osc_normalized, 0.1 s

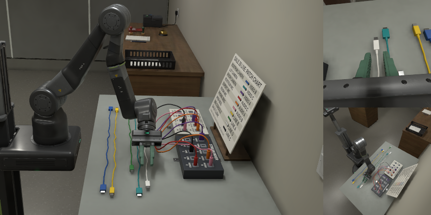R 452 -265 920, 0 -79 -62, -100 0 0, 24. Base. Camera 369 -1478 1664, 9 91 -39, 100 -8 6

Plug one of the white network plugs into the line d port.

[0.005, -0.059, -0.037, 0.000, 0.000, 0.000, 0.57, 0.000, 0.000, 0.000]
